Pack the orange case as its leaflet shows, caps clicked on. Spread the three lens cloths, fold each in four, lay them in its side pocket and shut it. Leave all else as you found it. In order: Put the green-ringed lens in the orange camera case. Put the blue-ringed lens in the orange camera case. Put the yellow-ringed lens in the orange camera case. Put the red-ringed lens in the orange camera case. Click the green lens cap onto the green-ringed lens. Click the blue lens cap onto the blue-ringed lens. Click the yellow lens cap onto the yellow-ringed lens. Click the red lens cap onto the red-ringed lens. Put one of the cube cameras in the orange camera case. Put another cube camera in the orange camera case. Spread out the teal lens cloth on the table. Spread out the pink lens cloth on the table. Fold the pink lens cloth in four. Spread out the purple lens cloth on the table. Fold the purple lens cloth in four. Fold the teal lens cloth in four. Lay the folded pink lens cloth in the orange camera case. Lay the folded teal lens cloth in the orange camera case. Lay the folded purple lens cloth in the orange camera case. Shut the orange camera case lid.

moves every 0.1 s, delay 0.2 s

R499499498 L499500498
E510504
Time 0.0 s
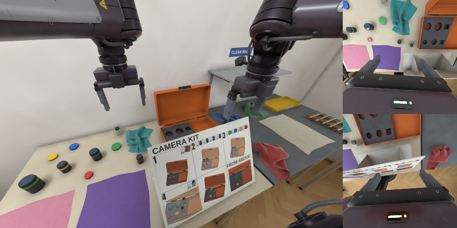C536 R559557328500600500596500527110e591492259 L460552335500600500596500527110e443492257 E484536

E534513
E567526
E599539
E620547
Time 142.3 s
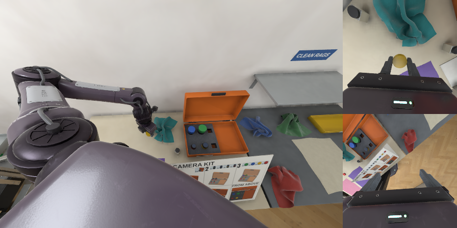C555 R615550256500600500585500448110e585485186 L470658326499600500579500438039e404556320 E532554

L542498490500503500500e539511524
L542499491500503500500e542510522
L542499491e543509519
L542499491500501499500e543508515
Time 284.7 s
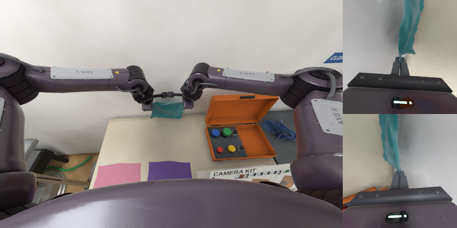C555 R519629362497587549494451587002e589550304 L468629359497587549505549413002e408537298 E497554

R501524475496500500500 L501524475496500500500
R501524475496500500500 L501524475496500500500
R501524475496500500500 L501523476496500500500
R501523476496500500500 L501524476496500499500
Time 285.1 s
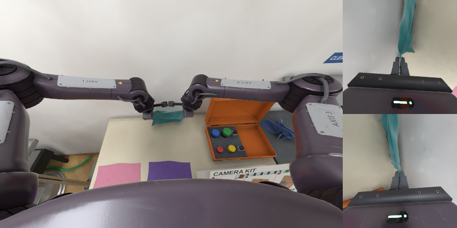C555 R519640352497590543494456590002e590555303 L469640349497590543506544410002e408542299 E497554

R501523476496500500500 L501524475496500499500
R501524476496500499500e498510500 L501524475496500500500e504511503
R501524476496500499500e498510500 L501523476496501500500
R501523476496500500500e498510499 L501523476496501500500
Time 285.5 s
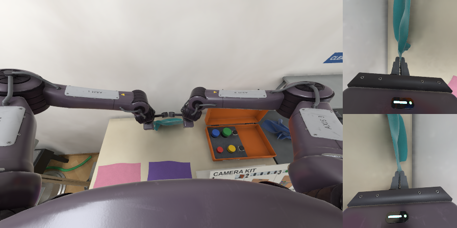C555 R520651342497593538494462592002e590560303 L469651339497593538506538408002e408548299 E497554

R501523475496500500500 L501524476496500500500
R501523475496500500500 L501524475496500500500
R501524475495500500500 L501523476496500499500
R502524476495500500500 L501523476495500499500
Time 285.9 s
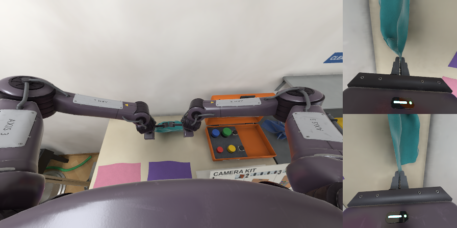C555 R520661331498595532494468595002e590565302 L470662328498595532506532405002e409554299 E497554

R501522477496500500500 L500522477495500500500
R501520479495500499500 L501520478494500500500
R501516481491500499500 L501516481492500499500
R501512483489500499500 L500513483489500499500e504505501
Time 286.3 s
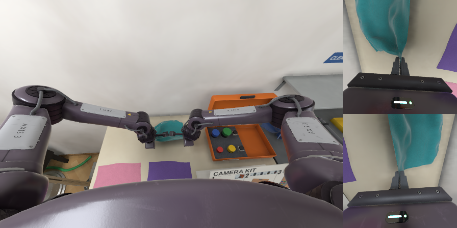C555 R521672321498597525494475597002e589571300 L470672318498597525506525403002e410561299 E497554

R500509486489500500500 L500510486489500499500
R501507488490500500500 L501507488490500500500
R501505490491500499500 L501505490491500500500
R500504492493500499500e493500503 L500504492493500500500
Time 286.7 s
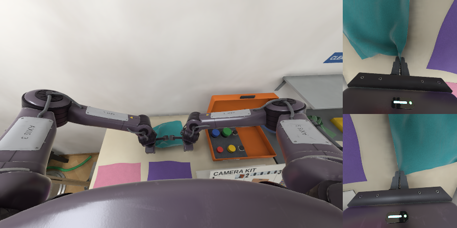C555 R521677315499600510494490599002e587573300 L470677311499600510506510401002e412563299 E497554

R500503495496500500500e495498503 L500503494496500499500
R500501496498500500500e497501501 L500501496498500499500
Re498502500 L500500498499500500500
L500499499
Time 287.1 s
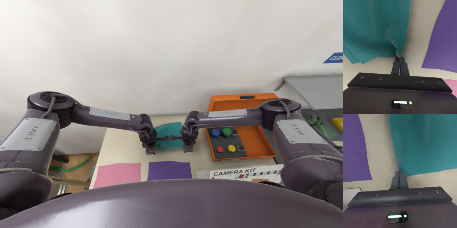C555 R521679312500600501494499600002e585573301 L470680309500600501506501400002e412564299 E497554

R500500499
hold
hold
hold
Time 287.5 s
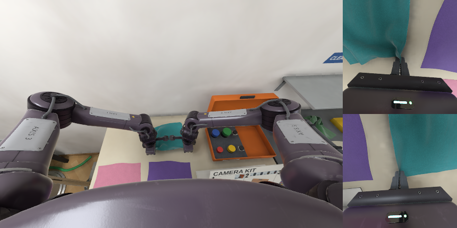C555 R521680312500600500494500600002e585574301 L470680308500600500506500400002e412564299 E497554

R500499499500500500513 L500499499500500500513
R500499499500500500528 L501499499500500500528
R500499497 L501499497
R500499494500500500540 L500500494500500500540
R500500492500500500532 L500500492500500500535
R500500491500500500528 L501499491500500500531
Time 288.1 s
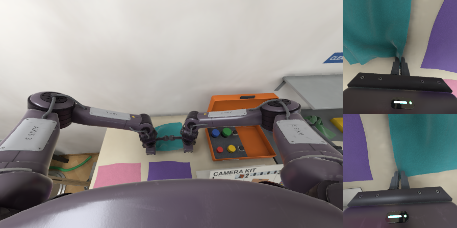C555 R521679311500600500494500600020e586574301 L470680308500600500506500400017e412564299 E497554

R501499491 L500499491
R501499491 L500499491
R501499491 L500499491
R501497492 L500498492
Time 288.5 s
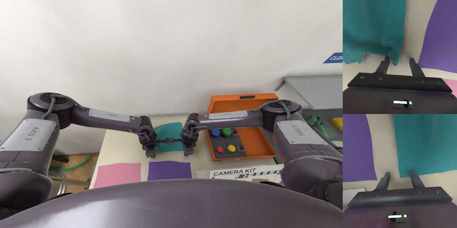C555 R521679308500600500494500600055e586574300 L471680304500600500506500400055e412565299 E497554

R500494494 L500495494
R500491496 L501490495
R501485497 L500484497
R502479499 L498479499
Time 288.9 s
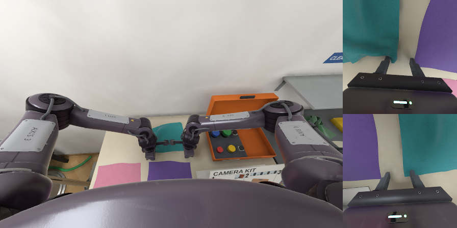C555 R521678305500600500494500600055e588574300 L471678302500600500506500400055e411564298 E497554

R504475502 L494475502e491483499
R508473506 L491473504e488479498
R512474508 L487475506
R515477511 L484477509
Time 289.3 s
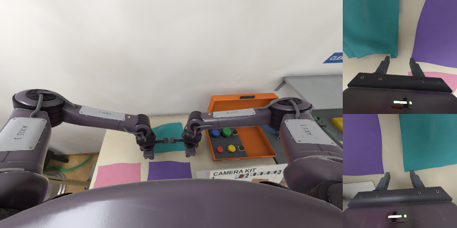C555 R523668305500600500494500600055e591568300 L469668302500600500506500400055e406557298 E497554

R516482511 L482481509
R515486511e510487496 L483486508
R511490508 L488491506
R507494504 L492495504
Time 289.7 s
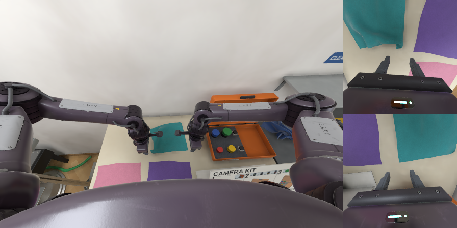C555 R530659310500600500494500600055e598562297 L462659306500600500506500400055e399551294 E497554

L496497501
R501499500
hold
L500500499
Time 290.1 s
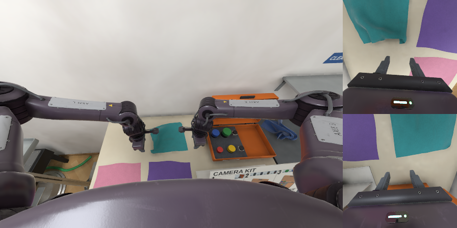C555 R532657312500600500494500600055e599561297 L459657308500600500506500400055e398550293 E497554

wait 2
R498500502500500500495 L501501502500499500489
R496501506 L502502506500498500500
R493503514500499500500 L503504511500497500500
R489506521 L504506517501497500500
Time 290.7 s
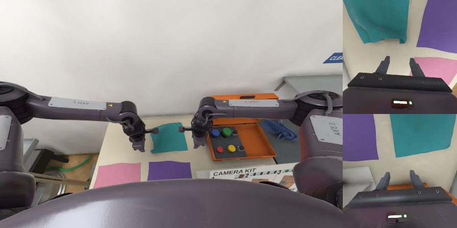C555 R532657314500600500494500600055e598561298 L459658309500600500507500400055e398550293 E497554

R485508528500498499500 L505508525501495500500
R482509534 L506509530500494500500
R481510537500498500500 L506511531500493499500e519505511
R481510538 L507511531501493499500e519506510
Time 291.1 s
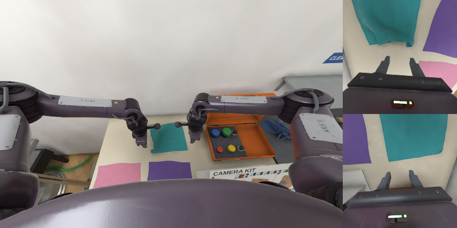C555 R526661324501600499491501600050e588563303 L461661318500600500514500401049e404553297 E497554

R481509537501498500500 L507511530501493500500
R481510536501498500500 L507513527500494500500
R484517530501498500500 L505519522500496500500
R489523524 L504524516501498500500
